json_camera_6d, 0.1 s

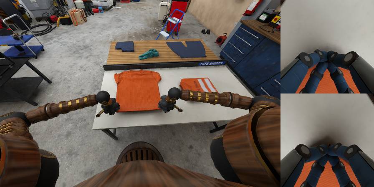R 210 124 842, -2 43 90, -100 7 -5, 2, tips 0 -10 179, 10 2 179, 1 12 180, -10 2 180. L -231 146 828, -2 43 90, -100 7 -5, 2, tips 0 10 180, 9 0 180, -2 -11 178, -12 -4 181. Base. Head -5 55. Camera 846, 0 -57 -82
{"right": {"position": [0.210, 0.124, 0.842], "rotation": [0.088, 0.899, -0.429, -0.996, 0.071, -0.053], "gripper": 0.002, "thumb": [0.000, -0.010, 0.179], "index": [0.010, 0.002, 0.179], "middle": [0.001, 0.012, 0.180], "ring": [-0.010, 0.002, 0.180]}, "left": {"position": [-0.231, 0.146, 0.828], "rotation": [0.086, 0.899, -0.429, -0.996, 0.071, -0.051], "gripper": 0.002, "thumb": [0.000, 0.010, 0.180], "index": [0.009, 0.000, 0.180], "middle": [-0.002, -0.011, 0.178], "ring": [-0.012, -0.004, 0.181]}, "base": [0.000, 0.000, 0.000], "head": [-0.087, 0.958]}

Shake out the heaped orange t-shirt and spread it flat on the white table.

{"right": {"position": [0.212, 0.156, 0.844], "rotation": [0.089, 0.874, -0.477, -0.996, 0.074, -0.050], "gripper": 0.000, "thumb": [0.000, 0.022, 0.156], "index": [-0.031, 0.000, 0.143], "middle": [0.000, -0.033, 0.142], "ring": [0.035, 0.000, 0.141]}, "left": {"position": [-0.229, 0.178, 0.828], "rotation": [0.087, 0.874, -0.477, -0.996, 0.071, -0.052], "gripper": 0.000, "thumb": [0.000, -0.024, 0.155], "index": [-0.035, 0.000, 0.142], "middle": [0.000, 0.030, 0.143], "ring": [0.034, 0.000, 0.141]}, "base": [0.000, 0.000, 0.000], "head": [-0.089, 0.959]}
